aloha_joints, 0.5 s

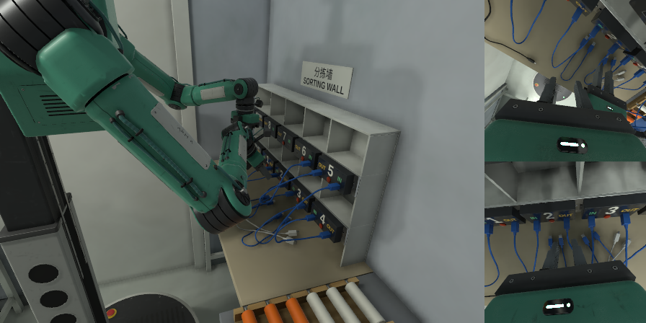R joints 36 11 -69 93 4 -82 67, 578 37 158, 59 2 -81, 4 -100 1, 26. L joints 46 32 -58 105 57 -102 80, 529 142 247, -3 -2 -100, 35 -94 1, 38. Torso joints 862. Base. Camera 190 -742 605, 32 85 -42, 94 -35 1
[0.799, 0.557, -1.009, 1.837, 1.000, -1.787, 1.390, 0.34, 0.622, 0.189, -1.204, 1.625, 0.065, -1.430, 1.169, 0.23, 0.862, 0.000, 0.000, 0.000]

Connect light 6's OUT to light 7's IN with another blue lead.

[0.694, 0.687, -0.937, 1.839, 1.169, -1.723, 1.498, 0.34, 0.582, 0.092, -1.244, 1.346, -0.001, -1.233, 1.229, 0.23, 0.862, 0.000, 0.000, 0.000]
